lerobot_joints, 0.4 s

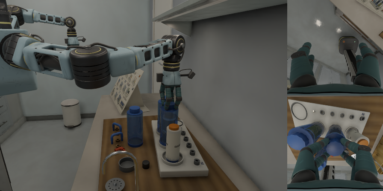R joints 65 75 -55 81 82 -99 125, 464 -507 215, 0 1 -100, -53 -85 -1, 24, tips 19 -20 130, 19 20 130, -19 18 130, -19 -19 130. L joints -23 130 27 103 -55 81 -63, 447 319 325, 0 0 -100, 0 -100 0, 112, tips 19 66 131, 19 -66 131, -19 -66 131, -19 66 131. Torso joints 749. Base. Camera -50 -930 470, 63 71 -32, 74 -67 0
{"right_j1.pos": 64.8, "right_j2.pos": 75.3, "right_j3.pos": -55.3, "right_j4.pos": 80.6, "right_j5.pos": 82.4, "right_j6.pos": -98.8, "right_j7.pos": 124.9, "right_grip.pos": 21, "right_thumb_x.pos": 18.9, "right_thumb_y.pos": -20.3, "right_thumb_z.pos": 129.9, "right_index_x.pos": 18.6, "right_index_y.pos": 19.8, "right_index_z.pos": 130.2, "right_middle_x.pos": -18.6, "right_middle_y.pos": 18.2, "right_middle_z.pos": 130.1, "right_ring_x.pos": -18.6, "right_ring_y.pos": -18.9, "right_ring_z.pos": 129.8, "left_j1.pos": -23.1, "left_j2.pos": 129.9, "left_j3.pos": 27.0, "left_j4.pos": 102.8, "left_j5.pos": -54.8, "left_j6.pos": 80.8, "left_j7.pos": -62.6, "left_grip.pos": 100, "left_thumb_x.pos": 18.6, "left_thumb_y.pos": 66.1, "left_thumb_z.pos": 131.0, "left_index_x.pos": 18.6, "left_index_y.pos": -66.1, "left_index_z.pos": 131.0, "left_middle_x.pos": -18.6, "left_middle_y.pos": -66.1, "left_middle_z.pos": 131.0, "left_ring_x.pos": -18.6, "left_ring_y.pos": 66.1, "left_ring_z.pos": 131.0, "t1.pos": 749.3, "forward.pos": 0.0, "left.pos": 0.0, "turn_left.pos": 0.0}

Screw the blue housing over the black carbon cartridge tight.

{"right_j1.pos": 63.4, "right_j2.pos": 74.7, "right_j3.pos": -53.1, "right_j4.pos": 80.5, "right_j5.pos": 81.2, "right_j6.pos": -99.6, "right_j7.pos": 166.3, "right_grip.pos": 9, "right_thumb_x.pos": 18.9, "right_thumb_y.pos": -21.2, "right_thumb_z.pos": 129.9, "right_index_x.pos": 18.6, "right_index_y.pos": 20.9, "right_index_z.pos": 130.3, "right_middle_x.pos": -18.6, "right_middle_y.pos": 19.4, "right_middle_z.pos": 130.2, "right_ring_x.pos": -18.6, "right_ring_y.pos": -19.9, "right_ring_z.pos": 129.8, "left_j1.pos": -23.1, "left_j2.pos": 130.0, "left_j3.pos": 27.0, "left_j4.pos": 102.8, "left_j5.pos": -54.8, "left_j6.pos": 80.7, "left_j7.pos": -62.6, "left_grip.pos": 100, "left_thumb_x.pos": 18.6, "left_thumb_y.pos": 66.1, "left_thumb_z.pos": 131.0, "left_index_x.pos": 18.6, "left_index_y.pos": -66.1, "left_index_z.pos": 131.0, "left_middle_x.pos": -18.6, "left_middle_y.pos": -66.1, "left_middle_z.pos": 131.0, "left_ring_x.pos": -18.6, "left_ring_y.pos": 66.1, "left_ring_z.pos": 131.0, "t1.pos": 749.4, "forward.pos": 0.0, "left.pos": 0.0, "turn_left.pos": 0.0}
